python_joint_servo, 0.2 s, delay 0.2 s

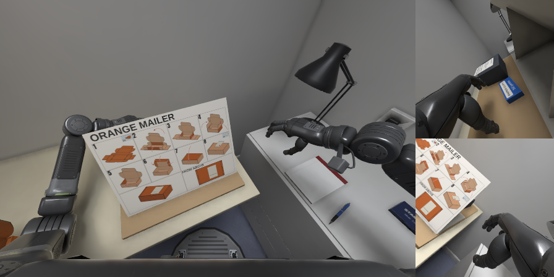R joints -2 72 4 133 76 -47 1, 380 -239 1054, 26 22 -94, 72 60 34, 64, tips 15 7 124, 23 86 125, 6 87 126, -10 41 66, -21 39 60. L joints 20 35 3 95 77 -76 -45, 492 279 960, 21 -27 -94, -59 73 -35, 91, tips 15 6 124, 24 -100 125, 6 -100 125, -10 -40 66, -22 -39 60. Torso joints 358. Base. Camera 71 0 1445, 64 0 -77, 0 -100 0
right.servo_j([-0.035, 1.251, 0.069, 2.329, 1.332, -0.814, 0.026])
right.gripper.move(0.064)
right.move_thumb(0.015, 0.007, 0.124)
right.move_index(0.023, 0.086, 0.125)
right.move_middle(0.006, 0.087, 0.126)
right.move_ring(-0.010, 0.041, 0.066)
right.move_little(-0.021, 0.039, 0.060)
left.servo_j([0.346, 0.602, 0.053, 1.664, 1.345, -1.320, -0.792])
left.gripper.move(0.091)
left.move_thumb(0.015, 0.006, 0.124)
left.move_index(0.024, -0.100, 0.125)
left.move_middle(0.006, -0.100, 0.125)
left.move_ring(-0.010, -0.040, 0.066)
left.move_little(-0.022, -0.039, 0.060)
torso.move(0.358)
base.move(0.000, 0.000, 0.000)

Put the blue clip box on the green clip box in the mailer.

right.servo_j([-0.035, 1.251, 0.069, 2.328, 1.333, -0.814, 0.025])
right.gripper.move(0.065)
right.move_ring(-0.010, 0.041, 0.065)
left.servo_j([0.603, 0.580, -0.134, 1.505, 1.346, -1.541, -0.546])
left.move_ring(-0.010, -0.041, 0.065)
left.move_little(-0.021, -0.039, 0.060)
